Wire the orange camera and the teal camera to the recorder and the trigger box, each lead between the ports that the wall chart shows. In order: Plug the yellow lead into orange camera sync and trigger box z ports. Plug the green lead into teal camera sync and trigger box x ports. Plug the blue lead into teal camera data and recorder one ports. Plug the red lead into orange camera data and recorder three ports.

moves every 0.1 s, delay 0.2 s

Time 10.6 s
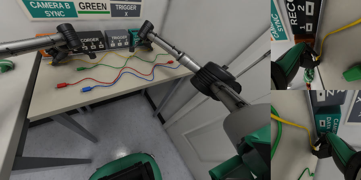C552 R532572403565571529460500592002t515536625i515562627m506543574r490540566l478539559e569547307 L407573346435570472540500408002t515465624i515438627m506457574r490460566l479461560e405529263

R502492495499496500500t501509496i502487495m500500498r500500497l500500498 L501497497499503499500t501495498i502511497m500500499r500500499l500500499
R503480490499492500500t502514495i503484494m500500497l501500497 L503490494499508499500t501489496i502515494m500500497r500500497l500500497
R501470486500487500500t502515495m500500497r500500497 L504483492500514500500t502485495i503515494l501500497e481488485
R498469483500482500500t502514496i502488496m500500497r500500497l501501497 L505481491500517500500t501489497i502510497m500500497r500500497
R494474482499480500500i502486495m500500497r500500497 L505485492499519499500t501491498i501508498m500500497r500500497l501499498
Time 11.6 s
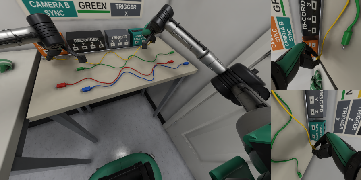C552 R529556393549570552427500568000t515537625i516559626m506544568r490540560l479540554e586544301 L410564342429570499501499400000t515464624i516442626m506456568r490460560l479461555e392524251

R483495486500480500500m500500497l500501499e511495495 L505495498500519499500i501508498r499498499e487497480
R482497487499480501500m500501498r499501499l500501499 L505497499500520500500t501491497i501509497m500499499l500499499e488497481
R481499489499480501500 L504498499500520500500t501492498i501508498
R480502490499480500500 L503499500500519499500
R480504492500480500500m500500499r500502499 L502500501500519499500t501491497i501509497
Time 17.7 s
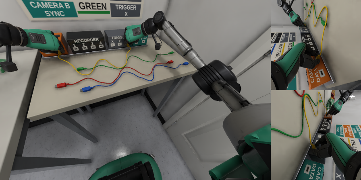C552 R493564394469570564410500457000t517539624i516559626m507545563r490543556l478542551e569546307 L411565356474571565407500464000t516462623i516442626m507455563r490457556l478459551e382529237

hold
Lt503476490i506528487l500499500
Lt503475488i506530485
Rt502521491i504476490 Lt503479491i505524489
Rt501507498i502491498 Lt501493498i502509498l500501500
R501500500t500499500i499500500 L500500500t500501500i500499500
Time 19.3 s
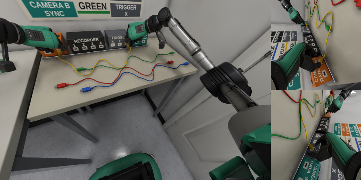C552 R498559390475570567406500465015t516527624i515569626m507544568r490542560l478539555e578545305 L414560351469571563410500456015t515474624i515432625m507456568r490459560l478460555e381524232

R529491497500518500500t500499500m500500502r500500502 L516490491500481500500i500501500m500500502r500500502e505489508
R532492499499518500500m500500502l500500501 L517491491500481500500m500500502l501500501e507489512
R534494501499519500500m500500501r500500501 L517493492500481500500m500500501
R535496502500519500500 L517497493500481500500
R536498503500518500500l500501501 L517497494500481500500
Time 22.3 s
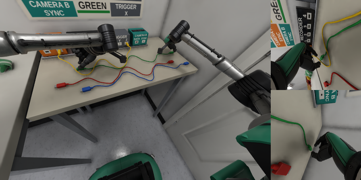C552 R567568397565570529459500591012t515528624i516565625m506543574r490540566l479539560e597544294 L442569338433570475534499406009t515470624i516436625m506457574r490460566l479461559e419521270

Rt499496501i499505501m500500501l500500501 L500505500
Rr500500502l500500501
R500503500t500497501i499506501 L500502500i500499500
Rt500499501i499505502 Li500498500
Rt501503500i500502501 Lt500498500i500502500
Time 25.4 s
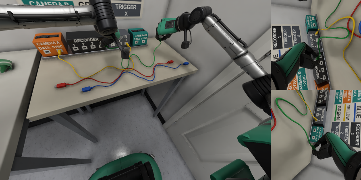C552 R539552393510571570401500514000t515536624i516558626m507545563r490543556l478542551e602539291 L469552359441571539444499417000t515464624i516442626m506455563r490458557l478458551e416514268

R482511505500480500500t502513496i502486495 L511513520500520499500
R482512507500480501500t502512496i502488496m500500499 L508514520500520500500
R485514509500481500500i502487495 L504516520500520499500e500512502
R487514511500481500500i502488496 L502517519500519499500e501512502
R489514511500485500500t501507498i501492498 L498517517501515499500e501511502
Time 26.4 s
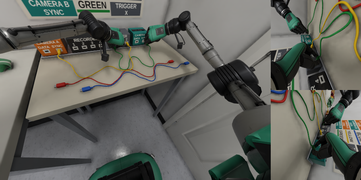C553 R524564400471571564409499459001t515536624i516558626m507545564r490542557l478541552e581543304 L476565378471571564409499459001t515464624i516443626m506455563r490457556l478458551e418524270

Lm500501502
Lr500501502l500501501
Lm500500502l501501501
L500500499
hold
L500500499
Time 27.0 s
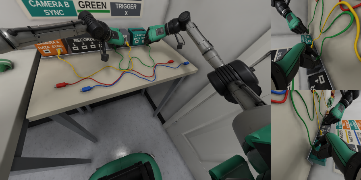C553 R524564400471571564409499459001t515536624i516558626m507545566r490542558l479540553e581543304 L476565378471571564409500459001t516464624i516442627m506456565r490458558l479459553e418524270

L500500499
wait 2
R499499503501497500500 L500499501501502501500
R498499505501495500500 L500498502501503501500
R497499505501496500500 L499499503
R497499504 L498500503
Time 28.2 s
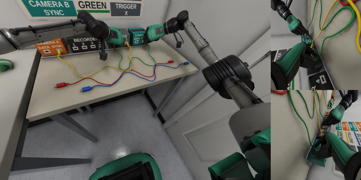C553 R522564403468570564411500455001t516536624i516558626m507545566r490542558l479540553e575541306 L476565380472570565408500461001t516465624i516442627m506456566r490458558l479459553e419525271

hold
R500500500t500508498i501491497m500499500 Lt501491497i501509497
R499500502t500509498m500500499l500501499 L499500501t501490497i502510497m500500499r500499499
R498501504i501490497r500500499 L498500503m500500498l500499499
R497501505m500500498r500501498l500501499 L497500504r500499498
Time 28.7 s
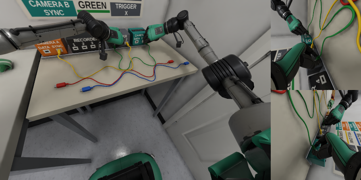C553 R522564403468570564411500455001t515536624i516558626m507544566r490542558l479541553e575541307 L475565380472570565408500461000t516464624i516442626m506456566r490458558l479459553e419525271

R497501505t500511496i502488496m500500498l500500499 L497500505t501489497i502511497
Rt500513495i502486495l500500499 L497500504t501488496i502513495m500499499l500500499
Rt501514495i503484495 Lt501486495i502516494
Rt501516494i503483493 Lt500485494i502518493
Rt501518494i504481493 Lt500483494i502519493m500500499
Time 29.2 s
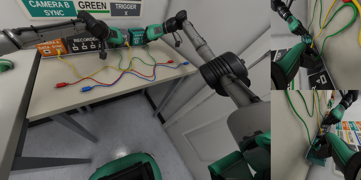C552 R521564405468570564411500455000t516536624i516558626m507545563r490543556l478541551e572539308 L475565381472570565408499462000t517463624i517442627m506455564r490457557l478458551e420526272

Rt500519493i503480492 Lt500481493i503521492
R499501502i502481492
Rt501518493 Lt501482493
hold
hold
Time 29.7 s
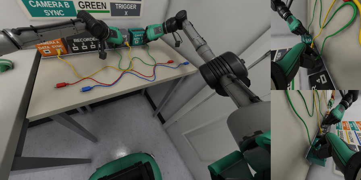C552 R521564405468570564411500455000t516537624i516558626m507545563r490543556l478541551e571539308 L475565382472570566408499462000t516463624i517442627m507455563r490457556l478458551e420526272

R499500504t501521491i504477490 L497501503t502479491i503524489
R498500507t502527487i506471486 L496501505t503473487i504530485
R497501508t502528487i505470485 L495501507t503472487i505531485
R496502509 L493501508
R496502510 L492502509
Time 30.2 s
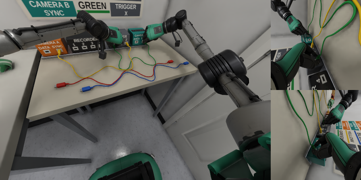C552 R521564406468570563411500455000t516538623i517558626m507545563r490543556l478541551e570538309 L474565383473570566408500462000t516463624i516442626m507455563r490457556l478458551e420526272

R496503510 L492503510
R497503508t502527488
hold
hold
hold
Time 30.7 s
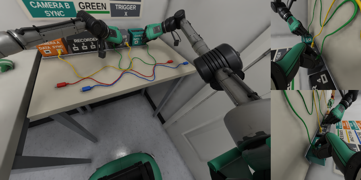C552 R520564408468570563411500454000t517538623i517558626m507545563r490543556l478541551e564535311 L474564384473570566407500462000t518462624i516442626m507455563r490457556l478458551e421527273

Rt501526488i505468484 L492504508t500471486i506533483
L492505508
hold
L492503508
hold
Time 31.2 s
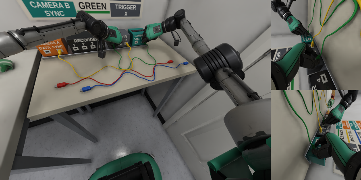C552 R520564408468571563411500454000t518539623i517559626m507545563r490543556l478541551e564535311 L473565385473570566407500462000t517462623i516442626m507455563r490457556l478458551e422527273

hold
R499503504 L496504504
R500502501 L498504500
R501502500 L500504499
R501501499 L501503498
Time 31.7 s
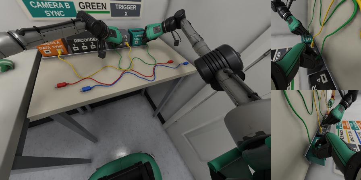C552 R521564408468570563411500455000t517538623i517559626m507545563r490543556l478541551e565536310 L474565384473570566407500462000t517462623i516442626m507455563r490457556l478458551e422527273

R501501499 L501502498
L501502499500500500500
hold
hold
R500500501t502514495i503483494 Lt501484494i503518493
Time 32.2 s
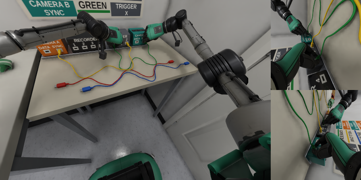C553 R521564407468570564411500455000t516538623i516559626m507545563r490543556l478541551e569538309 L474565383472570566408500462000t515462623i516442626m507455562r490457556l478458551e421527272

Rt501500500i500499500 L501501500t501500500i500501500
Rt500499500i500501500 Lt500501500i500499500
Rt499498500 L501501500t500501500i500499500
Rt500498500i500501499 Lt500501499i500498499
R501499499t500497500i500501499 L501499498t501502500i500498500
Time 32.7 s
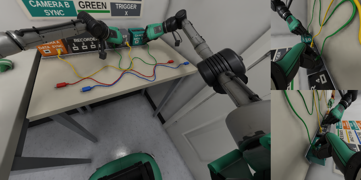C552 R521564407468570564411500455002t516537624i516561627m507545563r490543556l478541551e569538309 L474565383472570566408500462002t515465624i515440627m507455563r490457556l478458551e421527272

R506490493500502500500t500492500i499507499m500500502r500499502l500499501 L503490490500498500500t501508500i499492499m500501504r500501502l500500502
R511481485500505500500t500489501i499511499m500499507r500497504l501498505 L504481481500495500500t500514500i499489499r500503504l500501503e488482494
R516478479500511500500t499491501i499509499m500500505r500498506l500499504 L504478475500489500500t500510500i500492499m500501508r500502506l501503504
R518481478500516500500i499503500m500500506r500499503e549505477 L503481472500484500500t500504501i500496500m500500505r500501504l501502505
R519486480500518501500i500499500m500500505r500500502l500500502e546500475 L501485471500481500500m500499504l500500503
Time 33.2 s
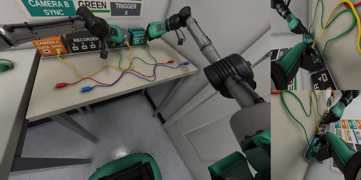C553 R525559403472570565408500460015t516527624i515570625m507544568r490541559l478540554e576540306 L475561378469570564410500457017t515475624i515431625m507456566r490460560l478459553e418523270

R520488480500518501500t500499500r500500502 L498487470500481500500m500500502r500500502l500500503
R523490480500518500500 L496490468500481500500i500501500m500500502r500500502
R526492480500518500500m499500501r500500502l500500502 L496492466500481500500r500500502
R528494480500518500500r500500502 L495494465499480500500m500500502r500500502l500500501
R529496480500518500500m500500501r500500502 L493496464499480500500e502489499
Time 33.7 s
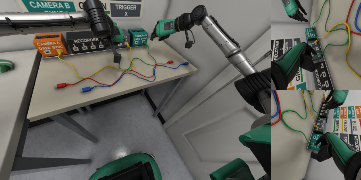C552 R537553393495570571400501492019t515524625i515571625m507544573r490540563l478540557e599540294 L474554362450570552428501430019t515477625i515429626m507456572r490460564l479461558e414516267

R529498481500518500500l501500501 L492497463499481500500e501489498
R530500482499518501500r500500501l501499501 L491499463499481501500e502492499
R530500482499519501500 L491500463499480501500e502495500
R530503483499519500500 L491503464499480500500e504495501
R530504484500519499500 L491504465499481500500
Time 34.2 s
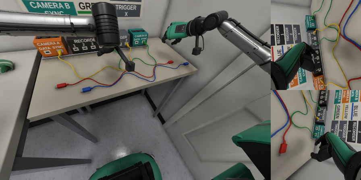C552 R553552383517570569403500525019t515524625i515571625m507544574r490540566l479539559e613534280 L469553342436570532456501410019t515477625i515430626m507456574r490460566l478461559e413511266

R529505485500519500500 L491505466499481501500
R528506485500519500500 L491507467498481501500e507497503
R526507487499518500500 L491508470498480500500e510489502
R524509489499518500500 L491508473499480500500e511486501
R522509490500519500500 L492509475499481501500e512488502
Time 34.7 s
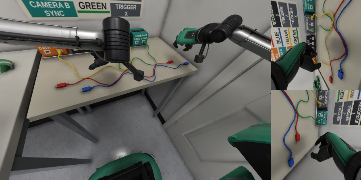C552 R569554374539570559417500556019t515524625i515571625m507544574r490540566l479539560e620526267 L464555324430571509488501401019t515477625i515430626m507456574r490460566l478461559e414509266

R520510491500519499500 L492510478499481501500e511490502
R516512492499519499500 L493512481499480500500e513492503
R512511495500519500500 L494512486499480500500e514494504
R509511497501518500500 L496512489499481500500e513499505
R506512499500515499500 L497512494499485500500e511502505
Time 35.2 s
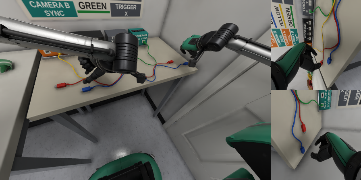C552 R579559370555571544437500578019t515524625i515571625m507544574r490540566l479539560e621524264 L460560312430571487519501402019t515477625i515430626m507456574r490460566l478461559e420504267

R503507500500511499500 L498507498500489500500e511498503
R501505499 L499505499499494500500e506497501
R500502499500502500500
hold
hold
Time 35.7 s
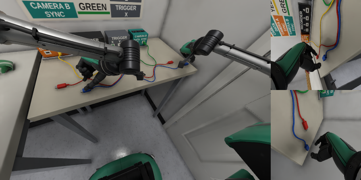C552 R583565369564571530457500590019t515524625i515571625m507544574r490540566l479539560e619529269 L459566309436570470542500409019t515477625i515430626m507456574r490460566l478461559e425503269

R499499500
hold
R500502499t500502500 L500502499t500498500i500502500
R500508500t500507499i500495499m500500499r500500499l500500499 L500508499e503500501
R500514500t500501500i500499500m499500500r499500500l500501500 L500514499e505498501
R500516500t500503499i500497500 L500516500e509494501
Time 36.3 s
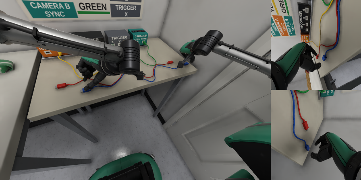C552 R582565368564571530458500591019t515524625i515571625m507544574r490540566l479539560e619529270 L459566309436570470542499409018t515476625i515430626m507456574r490460566l478461559e425503269

R500514500t500497500i500500501m500500501r500500501l500500501 L500514500e508493500
R500511500 L500510500e507495500
R500507499 L500507499e504497500
R500503500 Le502499500
hold
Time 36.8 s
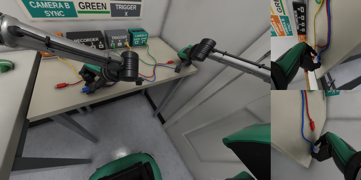C552 R582572368564571530458500591015t515527624i515569626m506544574r490540566l478539560e619530270 L459572308435570470542499409016t515475625i515431626m507456574r490460566l478461559e429501269

hold
hold
Rt500505500i500494499 L500502500t501494500i500505500
R501503500i500494500
Lt501494500i501506500
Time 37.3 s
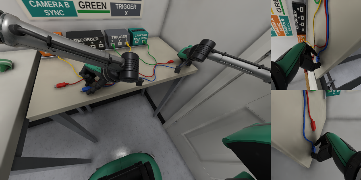C552 R583572368564570530457500591016t515525624i515569626m506544574r490540566l478539560e619530270 L459573308435570470542500409016t514475625i515431625m507456574r490460566l478461559e430500269

Rt501504500i501494500 Lt501494500i501507500
Ri501492499 Lt501494500i501508500
Rt500503500i501491499 Lt501494499i501509499
Rt500504500i501491499 L500503499t501494500i502511499
R500501499499499500500t500504500i501492499 L500501499499501499500t501497499i502509498
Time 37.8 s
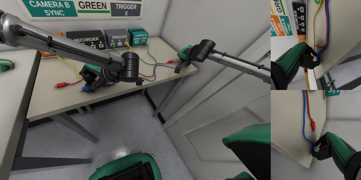C552 R583572369564570531457499590008t515531624i515563626m506544574r490540566l478539560e619530270 L459573308435570470542500409005t514466625i515435627m507456574r490460566l478461559e430500269

R499491499499496500500t500502499i501493498 L500490500499505499500t501492497i502513496m500500499r500500499l501500499
R496478500499492500500t501506498i502489497m500500498r500500498l501500498 L499477501500509499500t501487495i503518494m500500497r500500497l501500497
R491468501499487500500t501512496i502488495m500500497r500500497l501500497 L497469503500514500500i502513495
R486469501499483500500t501509498i501493498m500500497r500500497 L495470505500517500500t501489497i501509497m500500497r500500497l501500497
R481474502500481500500t501508498i501494498m500500497r500500497l501500497 L493475509500519500500t501492498i501507498m500500497r500500497l500500498e480480481
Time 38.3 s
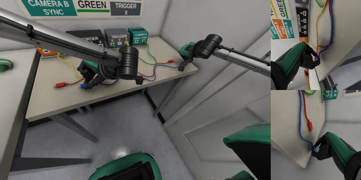C553 R581566368562571535450500587005t515531624i516559626m506544573r490540565l479539559e620528268 L458567309433571476534500406003t515466625i515439626m507456572r490460564l479461557e428497267

R477478504500480501500t501509498i501493498m500500497r500500497 L492478513500520499500t501491498i501509498m500500497r500500497l500500498
R473482506500480501500t501509497i501490497m500500497r500500497l500500498 L490482515499520500500m500500497l500499498
R469485507500480501500t502511497i502489497m500500497r500500497l500500498 L489485516500520500500t501490497i502511497m500500497r500499498
R466489508500481500500t501512496i502488496m500500497l500500498 L487488519500520500500t501488496i502512496m500500497l500499498
R464491509500481500500t501513496i502487495m500500497r500501497l500501498 L486491521500519499500t501487496i502513496m500500497r499499498
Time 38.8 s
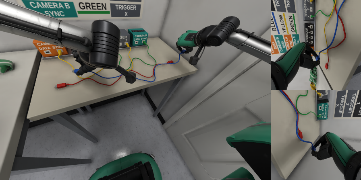C552 R569555372546571554423500564005t515532624i516560626m507544569r490540561l479539555e620526267 L454556316429570500499499400004t515466625i515439627m507456567r491460560l479460554e417489258

R462494510500480500500m500500497l500501498 L485494522500519499500t502486495i502514495r499499498l500499498
R461496511500480501500t502513496m500500497 L484497523500520500500t502484495i503515495m500499498e475506482
R460499512500481501500r499501499l500501499 L483500524500520500500t502485495r500499499l500499499e476509483
R460502513500481500500e481513525 L483502525500520499500r500499499e476512483
R461504514500480500500 L482505525500520499500e478514485
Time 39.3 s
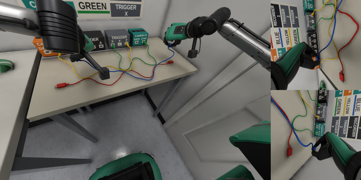C552 R548551377524571566406500534005t515532624i516559626m507544564r490541557l479540552e615532276 L447552329433570525464499407003t515465625i516439626m507455564r490459557l478459551e403491249

R462505514500480501500m500501499r500501499l500501499 L482506526501520499500e481514487
R464508514500481501500 L483508526501520499500
R466509515500481500500 L483510525500520499500
R468512516500480500500 L483513524499520499500
R471513517501480500500 L484514524500520499500
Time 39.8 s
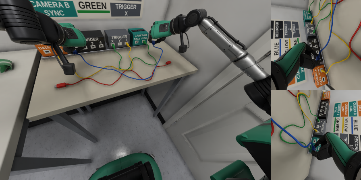C552 R528554385500571570400500500005t515532624i516559626m507545563r490542556l478542551e604539290 L439554343447571547433499425003t515465624i517439626m507455563r490458556l478458551e393497242

R476514517501481500500 L486515522500520499500
R481514516500482500500 L486516520500519500500e497513504
R485513515500485501500t502511497i502490497r500501499 L488514518501515500500e496519507
R489513513501489501500t501507498i501493498 L490513516501511499500e497523508
R494509508t501506499i501495499m500500501r500500501l501500501 L494509509
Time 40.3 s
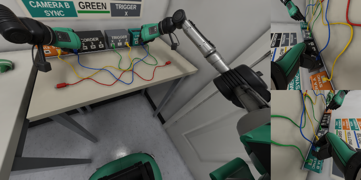C552 R514561393476571566406500466005t515532624i516559626m507545563r490542556l478542551e587545301 L432562355466571561412499453003t515465624i517439626m507455563r490458556l478458551e390503242

Rm500499502l501499502
R501499499500500499500r500499502 Lt503488496i501513496r500499499
Ri501493498m500499502 L501499499t503492497i500509497
R500500499500500500500 Lt502493498i500508498m500501501r500500501
Lt501492498l501501501
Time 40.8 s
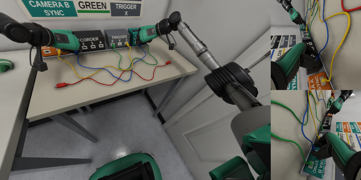C552 R511564396471571564409500459005t516533624i516561626m507544564r490542558l479541552e580545304 L430564358471571564409500459004t516466625i516439626m507455563r490457556l478458551e389509244

R500500500 Lm500501502r500501502l501501502
hold
hold
L500499500500501501500
hold
L500499500500500500500
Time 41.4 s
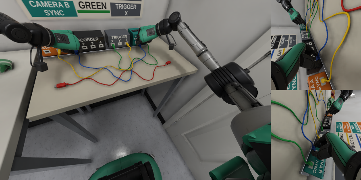C552 R511564396471571564409500459005t516532625i516560626m507544565r490542558l479541553e580545304 L430565358471571564409500459003t517466625i515438627m507456565r490458558l479459553e390509244

hold
Lt499492498m499500501
R499499501 L499499500500502501500
R498498503 L498499502500506502500
R497498504500499499500 L496500504500507503500
R498499504 L497501504i501510497
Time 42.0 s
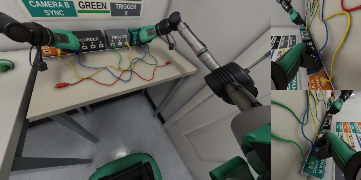C552 R511564396471571564409500459005t516532625i516560626m507544565r490542558l479541553e579545304 L430564359471571564409500459003t516466625i515438627m506456566r490458558l479459553e389509244

R498499504 L498499503i501509498
R499499504 L499499503
hold
R500500501
hold
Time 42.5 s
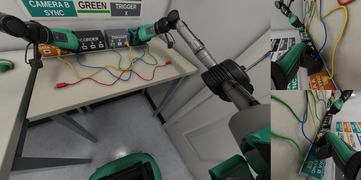C552 R510563398471571564409501459005t516532625i516560626m507544565r490542558l479541553e576544306 L429564361474570566406497466003t516466625i515438627m506456566r490458558l479459553e389513245

hold
L500500501
R500500501t500508497i501492497 L499500501t500490497i502511496
R499501503t500509497i501491497m500501499r500501499 L499501502i502512496m500499499r500499499l500500499
R498501504l500501499 L498502503t500487496i502513496m500499498l500499499
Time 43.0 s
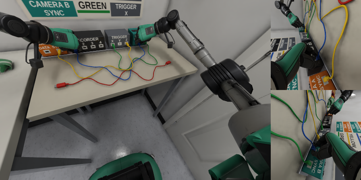C552 R510564399471571564409501459005t516532625i516560626m507544565r490542558l479541553e576544306 L429564361474570566406497466003t516466625i515438627m506456566r490458558l479459553e389513245

R498501505t500509497i501490497m500501498 L498502504t500485495i502515495r500499498
R498501505t500511497i501488497r500501499 Lt500484494i502517494m500500498l500499499
Rt500513496i502487496 L498501503t500482494i503519494
Rt500514495i503485495l500500499 L498501503t500481493i503520493
Rt500516495i503483494 Lt500480492i504521492
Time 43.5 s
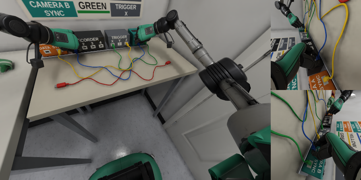C552 R509564400471571564409501458005t517533624i515560626m507545564r490543557l478542552e574543307 L428565362474570566406497466003t516465624i515439626m506455564r490457557l478458552e389514246

Rt500518494i503481493m500500499 Lt500481493
Rr499500499
R499501503t501524490i504475489 L498501503t501473489i504528488
R498501506t502527488i505472486 L497502505t501470487i504531486
R498501508t501528488i505471486 L495502507t502470486
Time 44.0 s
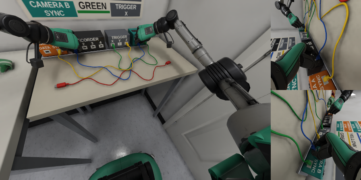C552 R509564400471571564409501459004t517534624i516560626m507545563r490543556l478542551e573543307 L428564362474570566406497466003t516465624i517439626m506455563r490457556l478458551e389514246

R497502509t501527488 L494503508t501471487
R497503510 L493503509t501471487i505531485
R496504512 L493503510i505532485
R496504512501501500500t499526489 L493504511
hold
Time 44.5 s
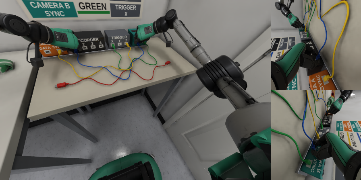C552 R508564402471571564409500458003t518535623i516560626m507545563r489543556l478542551e570542309 L428565363474570566406497466002t517464624i516439626m506455563r490457556l478458551e389516248

Rt500526489i505470486
hold
hold
R499504504 L497503504
R501503501 L500503501
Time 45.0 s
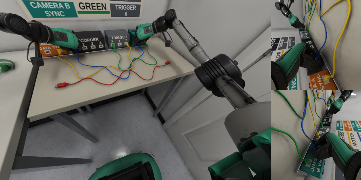C552 R508564403471571564409501458003t519535623i517560626m507545562r489543556l478542551e569542309 L427565364474570566406497466002t517464624i516439626m506455563r490457556l478458551e390516249

R501502500 L501502499
R501501498 L502501498e500494498
L502501498
hold
Rt500519493i503477490
